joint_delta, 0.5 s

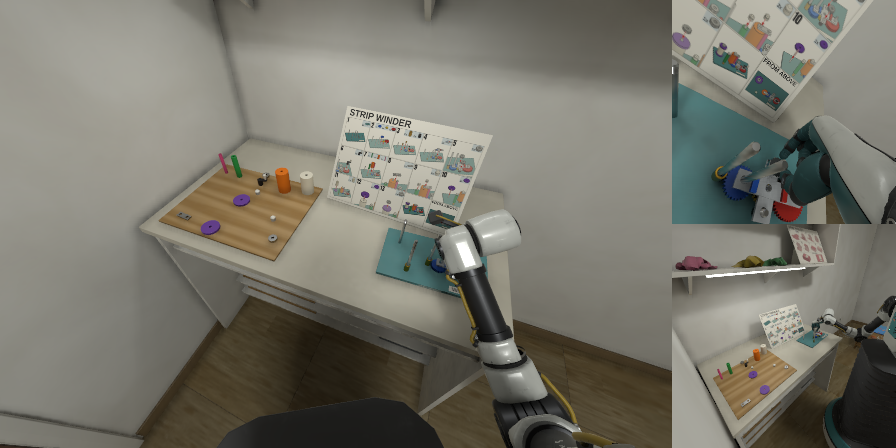R joints 12 25 114 2 -93 40, 463 -395 53, 0 -1 -100, 80 -60 0, 1, tips 6 39 119, 15 67 125, 7 45 63, -10 42 57, -22 42 51. Torso joints 317. Base. Head -8 43. Camera 99 -17 598, 68 -10 -72, -14 -99 0

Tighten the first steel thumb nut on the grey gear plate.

R472565518613550450518t510484505i500503501m500498508r501498508l500498506 B500500500
